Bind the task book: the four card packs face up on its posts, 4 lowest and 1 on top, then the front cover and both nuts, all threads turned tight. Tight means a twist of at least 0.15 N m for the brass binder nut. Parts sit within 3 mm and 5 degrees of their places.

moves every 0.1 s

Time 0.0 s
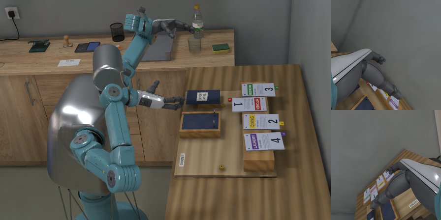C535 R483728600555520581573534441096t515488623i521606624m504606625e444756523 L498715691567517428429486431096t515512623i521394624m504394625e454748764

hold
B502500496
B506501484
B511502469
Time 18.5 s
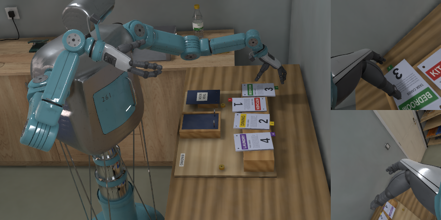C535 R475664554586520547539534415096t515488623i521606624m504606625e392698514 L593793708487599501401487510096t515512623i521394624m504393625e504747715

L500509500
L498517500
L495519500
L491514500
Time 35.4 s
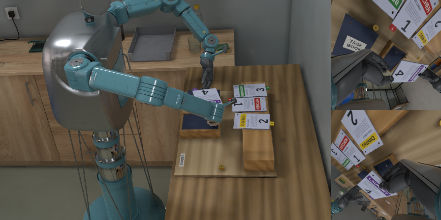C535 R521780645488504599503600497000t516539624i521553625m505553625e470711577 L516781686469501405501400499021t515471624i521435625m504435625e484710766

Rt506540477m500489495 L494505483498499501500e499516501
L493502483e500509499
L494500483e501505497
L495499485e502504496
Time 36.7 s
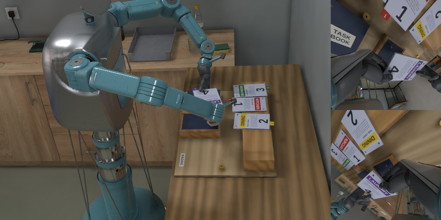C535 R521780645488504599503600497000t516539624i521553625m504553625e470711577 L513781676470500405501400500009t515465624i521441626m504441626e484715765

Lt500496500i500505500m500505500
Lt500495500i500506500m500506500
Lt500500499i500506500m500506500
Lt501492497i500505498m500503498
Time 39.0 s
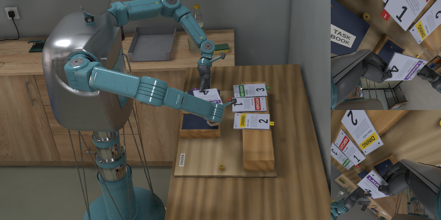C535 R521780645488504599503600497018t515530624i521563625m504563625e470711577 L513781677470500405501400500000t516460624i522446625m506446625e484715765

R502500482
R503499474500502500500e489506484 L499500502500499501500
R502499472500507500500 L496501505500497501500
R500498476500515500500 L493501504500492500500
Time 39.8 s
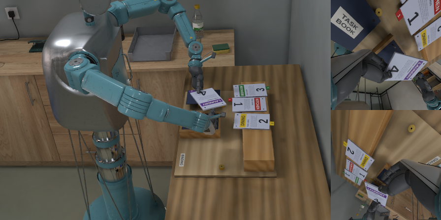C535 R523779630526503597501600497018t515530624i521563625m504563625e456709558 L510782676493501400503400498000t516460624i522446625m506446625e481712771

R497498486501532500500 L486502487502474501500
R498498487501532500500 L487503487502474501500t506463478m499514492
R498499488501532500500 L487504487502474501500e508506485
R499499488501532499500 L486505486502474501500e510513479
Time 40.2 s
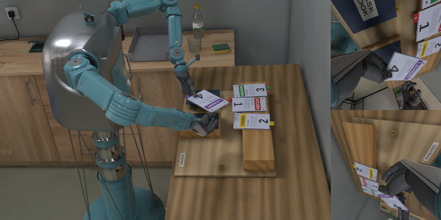C535 R524778623571501571500600499018t515530624i521563625m504563625e448709551 L505784670535505406506400497000t517460624i522446625m508446625e483711767

R500499488501533499500e494517496 L485507485503473501500
R500499488501533500500e501518502 L484509484502473501500
R501499488501532500500 L483511483502474501500m496515491
R501498489501531500500 L484511484502475500500
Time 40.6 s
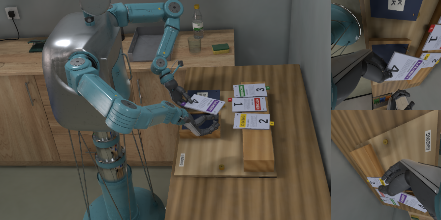C535 R524778617593500537500600500018t515530624i521563625m504563625e448716552 L500787665563508423509400497000t517460624i522446625m509446625e488721753

R502498490501531500500 L485510486502477500500
R502498491500527500500 L489508489502482500500m498514492
R501499493500519500500 L492506493501487500500
R501499496500512500500 L495503496500492500500
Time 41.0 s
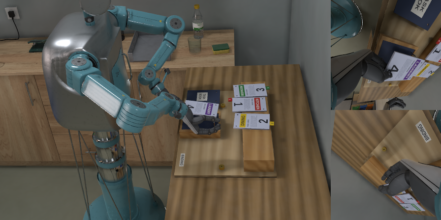C535 R525777611600500495500600501018t515530624i521563625m504563625e455721558 L495791660584511446511401497000t517460624i522446625m506446625e487733738

R500500498 L498501498i497527485m499513493
hold
hold
Lm503511495
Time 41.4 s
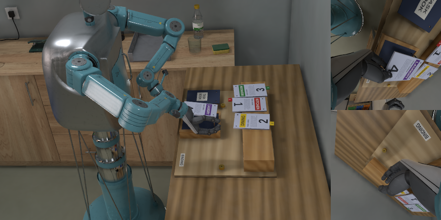C535 R525777611600500490500600501018t515530624i521563625m504563625e456721559 L494792659585511449511401497000t516460624i521446625m501447624e487734736

hold
hold
L500502500503499500500t504463479m500513493
L500505499505499500500e498507495
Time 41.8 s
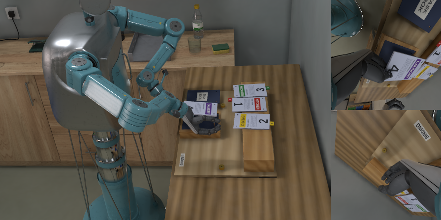C535 R525777611600500491500600501018t515530624i521563625m504563625e456721559 L495792660585511449511401496000t517460624i522446625m505446625e487734736

L499507499505498499500e496512496
L499507499505498499500m503510494e495513496
L499506499505498500500e496511496
L500506500504498500500e496510497
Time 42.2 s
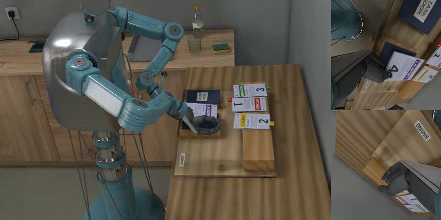C535 R525777611600500491500600501018t515530624i521563625m504563625e456721559 L494795659587515453511401489000t516460624i521446625m503446625e485739734

L500508500503499499500m501512494e495511499
L500508500501500498500e494512501
L499509500500500498500e493513503
L500509500500500498500e493513504
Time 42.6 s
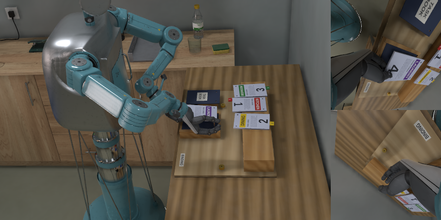C535 R525777611600500491500600501018t515530624i521563625m504563625e456721559 L494798659587515454509401486000t516460624i522446625m502447625e483744734

L500508500500500499500e494511504
L500506500500500501500e495509505
L500504500500500502500
L500503500500500503500
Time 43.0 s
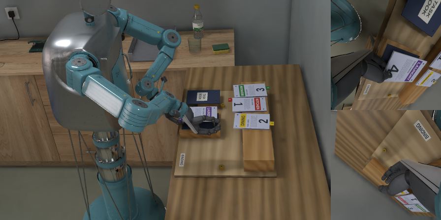C535 R525777611600500491500600501018t515530624i521563625m504563625e456721559 L494801659587515454510401486000t516460624i522446625m502446625e481748736

hold
Lt504463479i497527484m503512493
hold
hold
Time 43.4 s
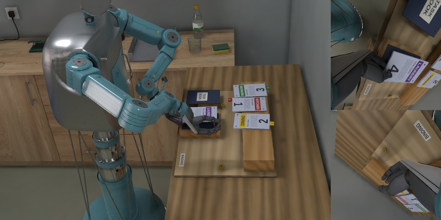C535 R525777611600500491500600501018t515530624i521563625m504563625e456721559 L494801659587516454511402487000t516460624i522446625m503446625e481748736

L500495500
L500491500
L500489500
L500490500
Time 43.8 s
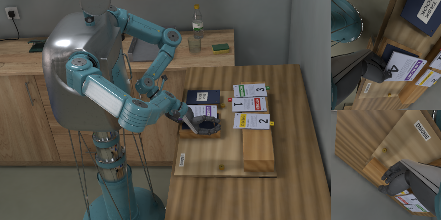C535 R525777611600500491500600501018t515530624i521563625m504563625e456721559 L494798659587516454511402487000t516460624i522446625m503446625e482746736

L500494500
Lt503464479m501513492
hold
hold
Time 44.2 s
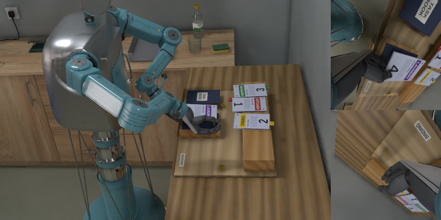C535 R525777611600500491500600501018t515530624i521563625m504563625e456721559 L494797659587517454512402487000t516460624i521446625m501447624e482746736

L501498500499501502500
L501497500499502503500
L501497501498502504500
L500499501498502504500
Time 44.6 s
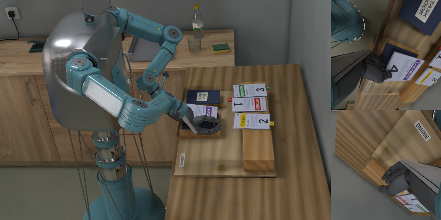C535 R525777611600500491500600501018t515530624i521563625m504563625e456721559 L495796659585519452515402488000t516460624i521446625m501447624e482744738

L500502500
L500505500499501500500
L499508500500501499500
L499509500500500498500
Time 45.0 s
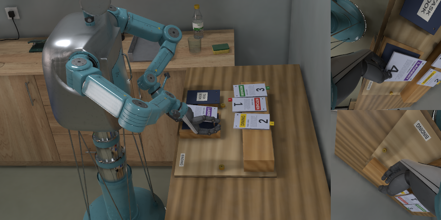C535 R525777611600500491500600501018t515530624i521563625m504563625e456721559 L494798659584519450516402489000t515460624i521446625m501447624e482745740

L500509500500500499500
L501508500500500501500t503463480i497527485m504513493
L501506500500500503500
L500505500500500503500
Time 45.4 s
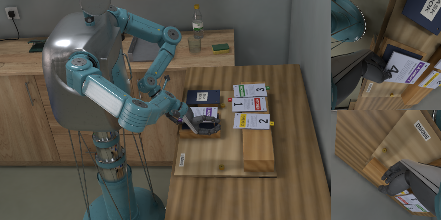C535 R525777611600500491500600501018t515530624i521563625m504563625e456721559 L495801659584520450517402489000t514460624i521446625m501446625e481746740

L500503500501500502500i497528484m504515491
hold
L500500500
hold
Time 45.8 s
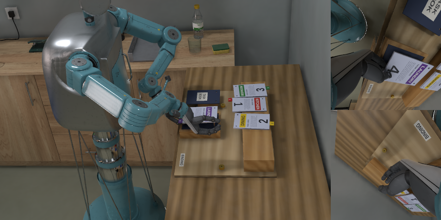C535 R525777611600500491500600501018t515530624i521563625m504563625e456721559 L494802659584521450518402489000t514460624i522446625m505444626e481746739

hold
L500496500
L500492500
L501490500
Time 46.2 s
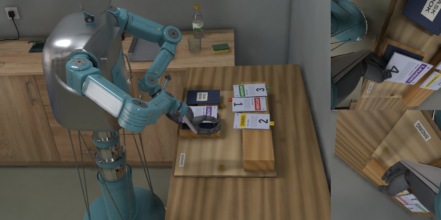C535 R525777611600500491500600501018t515530624i521563625m504563625e456721559 L494800659584522450518402489000t514460624i522446625m505444626e482745740

L501491500
L500494500
Lm500515492
hold
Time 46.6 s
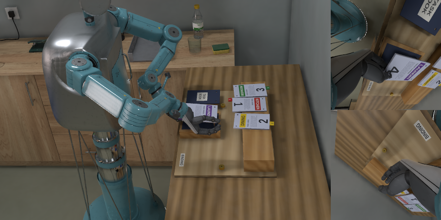C535 R525777611600500491500600501018t515530624i521563625m504563625e456721559 L495798659584522450519402488000t514460624i521447625m505445625e482744740

hold
L500499500497500501500
L500498500495500501500
L500497500494499501500
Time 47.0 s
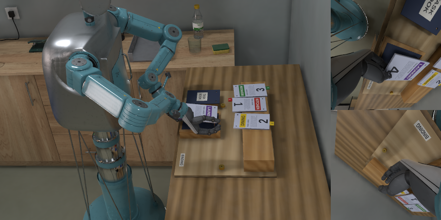C535 R525777611600500491500600501018t515530624i521563625m504563625e456721559 L495797659584521450519402492000t514460624i521447625m503445625e482744741

L499497500494499501500
L499498500494499501500
L500499500495499501500
L500501500496500500500
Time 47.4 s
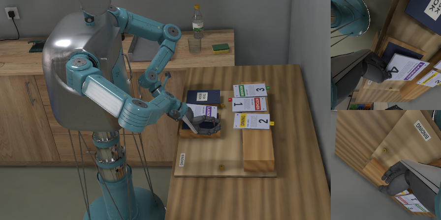C535 R525777611600500491500600501018t515530624i521563625m504563625e456721559 L494797659584518449521402500000t514460624i521447625m503445625e481745744

L500503500497500499500
L500507500
L499509500499500499500
L499509500
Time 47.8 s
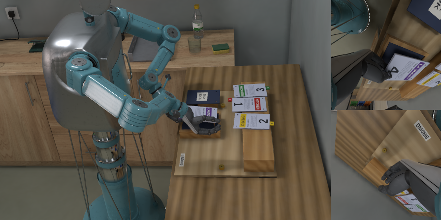C535 R525777611600500491500600501018t515530624i521563625m504563625e456721559 L494799659585515449520402503000t514460624i521447625m503445625e480747745

L500509500500500500500
L501508500501500502500
L500506500501500503500
Lt505463479
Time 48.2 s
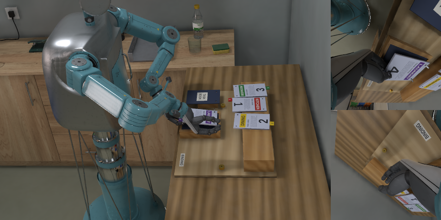C535 R525777611600500491500600501018t515530624i521563625m504563625e456721559 L494802659584517449522402503000t514460624i521447625m503445625e479748745

L500501500
hold
hold
hold
L500499500t502480492i498514493m501508496
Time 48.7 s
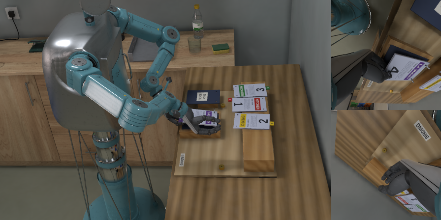C535 R525777611600500491500600501018t515530624i521563625m504563625e456721559 L494803659584518449522403503000t514460624i521447625m503445625e479748745

L500498500t500499500i500501500m500501500
L500498500t500501500i501499500m500499500
L500498500t500501500i502499500m500498500
L498499500504501500500t500501499i501498499m500498499
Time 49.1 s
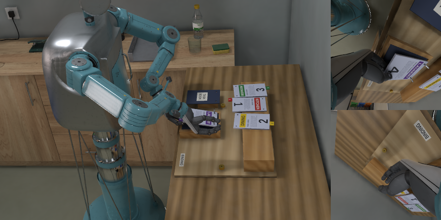C535 R525777611600500491500600501018t515530624i521563625m504563625e456721559 L495802659584518449522403503004t514463624i522445625m503443626e480748745

L496499501508502501500t500502499i500498499m500497499
L495499500509502502500t500505500i499494500m500495500
L496500500510501502500t501505500i499494500
L496501500509501503500i499495500
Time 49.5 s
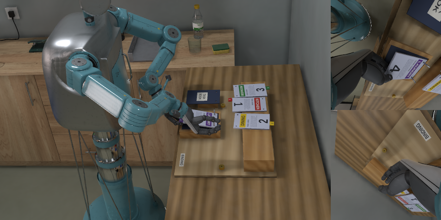C535 R525777611600500491500600501018t515530624i521563625m504563625e456721559 L493802659583525449524403492011t514466624i521440625m503440625e482746741

L495501501508501504500t501501500i499497500
L494502501506501506500i500500501m501500500
L493504500505500508500i500502500
L493505500505500508500
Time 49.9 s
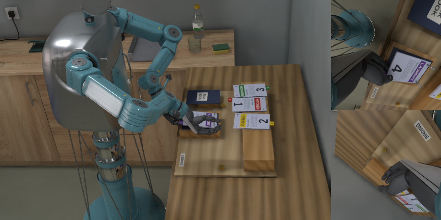C535 R525777611600500491500600501018t515530624i521563625m504563625e456721559 L490803660579537452532407481016t515468624i521436626m504438625e483744738

L492505500505500507500
L489506501503500505500i500502500
L486508502i500501500
L486509502500501500500
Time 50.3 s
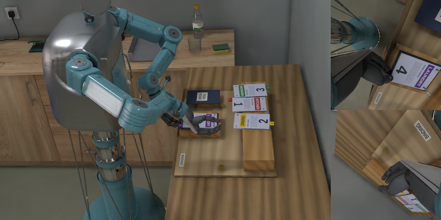C535 R525777611600500491500600501018t515530624i521563625m504563625e456721559 L486806660576545454539411477015t515468624i521439625m504438625e482745737

L489509502500503500500t500504500i500496500m500497500
L491507502500506500500t500505500i500494500m500495500
L492502503500509500500
L495489502500512500500
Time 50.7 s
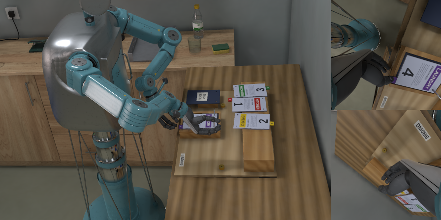C535 R525777611600500491500600501018t515530624i521563625m504563625e456721559 L481809661572545448537411474023t515472624i521434625m504434625e482746738

L500478504500513500500
L512475510500507501500
L526479518501500502500
L538486524501493502500
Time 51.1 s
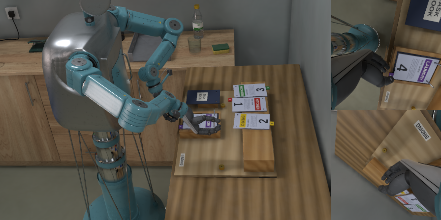C535 R525777611600500491500600501018t515530624i521563625m504563625e456721559 L485800665566546441535411470025t515473624i521433625m504433625e485736746

L544493527501488503500
L547497529501485503500
L548497529501485503500
L548496529501485503500
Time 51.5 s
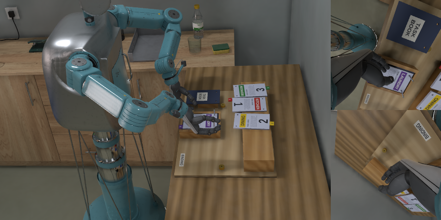C535 R525777611600500491500600501018t515530624i521563625m504563625e456721559 L505798677574550455544413476025t515473624i521433625m504433625e485729756

L547496529502485503500
L547497529502485502500
L547497529501485502500
L548497529501485503500
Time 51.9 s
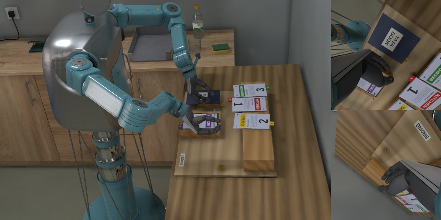C535 R525777611600500491500600501018t515530624i521563625m504563625e456721559 L525797690580554472552416485025t515473624i521433625m504433625e484725761

L547497528502486503500
L546497527502486503500
L543497525501487502500
L533497520501489501500
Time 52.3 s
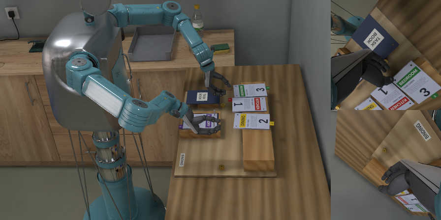C535 R525777611600500490500600501018t515530624i521563625m504563625e456721559 L544796703581558490558418494025t515473624i521433625m504433625e485723759

L522498514501493501500
L512499507
L504500502500499500500
L500500500
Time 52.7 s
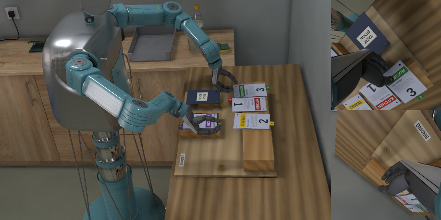C535 R525777611600500491500600501018t515530624i521563625m504563625e456721559 L550795707581559495559419498025t515473624i521433625m504433625e486723757

hold
hold
L500510500e501502496
L501520499
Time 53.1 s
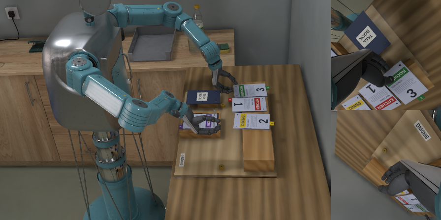C535 R525777611600500491500600501018t515530624i521563625m504563625e456721559 L550798707581559496559419497025t515473624i521433625m504433625e486723757

L502521499501499499500
L502516500501499497500
L502509500500500495500
L502505500499500494500
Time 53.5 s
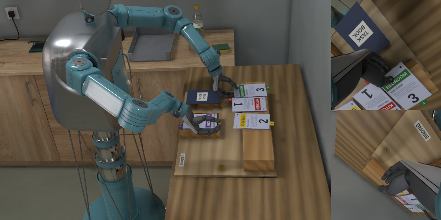C535 R525777611600500491500600501018t515530624i521563625m504563625e456721559 L551803706583556497555417497025t515473624i521433625m504433625e486727755

L502502500499500494500
L502501500500500495500
L502501500500500495500
L502501499500500494500
